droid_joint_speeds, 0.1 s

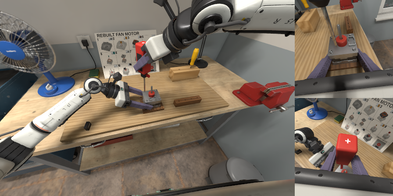R joints 122 41 -101 116 -97 53 47, 518 -33 1140, 58 45 -68, 61 -79 0, 42. L joints 51 28 -53 95 -91 59 -38, 497 -54 950, 9 -83 -55, -99 -11 0, 82. Torso joints 361. Base. Camera 150 -10 1331, 69 -9 -72, -12 -99 0

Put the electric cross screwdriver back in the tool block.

[-0.11, -0.07, -0.06, -0.06, -0.18, -0.06, 0.07, 0.75, 0.00, 0.00, 0.00, 0.01, 0.00, 0.00, 0.00, 0.44, 0.001, 0.000, 0.000, 0.00]
